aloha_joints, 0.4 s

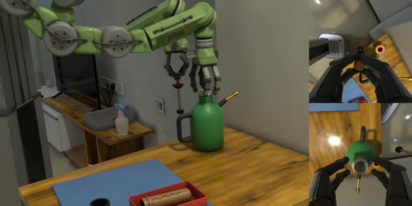R joints -26 37 32 38 129 137 30, 596 51 215, -2 0 -100, -56 83 1, 53, tips 18 -34 146, 18 35 146, -18 35 146, -18 -35 146. L joints -1 -20 88 48 67 -156 -108, 485 191 241, 0 0 -100, 100 7 0, 0, tips 19 2 145, 18 -7 146, -18 -7 144, -18 3 144. Torso joints 793. Base. Camera 692 -1362 580, -19 94 -27, 98 17 -8
[-0.017, -0.355, 1.539, 0.843, 1.170, -2.723, -1.888, 0.00, 0.019, 0.002, 0.145, 0.018, -0.007, 0.146, -0.018, -0.007, 0.144, -0.018, 0.003, 0.144, -0.448, 0.646, 0.551, 0.659, 2.244, 2.388, 0.526, 0.42, 0.018, -0.034, 0.146, 0.018, 0.035, 0.146, -0.018, 0.035, 0.146, -0.018, -0.035, 0.146, 0.793, 0.000, 0.000, 0.000]

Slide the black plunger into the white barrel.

[-0.018, -0.359, 1.548, 0.840, 1.173, -2.726, -1.884, 0.00, 0.018, -0.020, 0.131, 0.018, 0.025, 0.124, -0.018, 0.022, 0.125, -0.018, -0.026, 0.124, -0.445, 0.556, 0.670, 0.711, 2.194, 2.462, 0.479, 0.42, 0.018, -0.034, 0.147, 0.018, 0.035, 0.146, -0.018, 0.035, 0.146, -0.018, -0.035, 0.146, 0.793, 0.000, 0.000, 0.000]
